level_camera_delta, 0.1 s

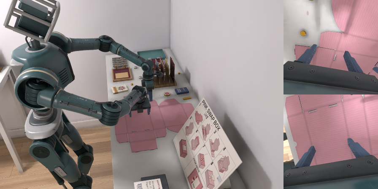R -67 959 1219, -4 94 34, 99 0 14, 95. L -4 966 1402, 2 100 -8, 14 -8 -99, 80. Base. Camera 1027, -3 56 83, 100 6 0

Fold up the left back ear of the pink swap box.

R498533503500500500500 L502530505499501500500 B500500500
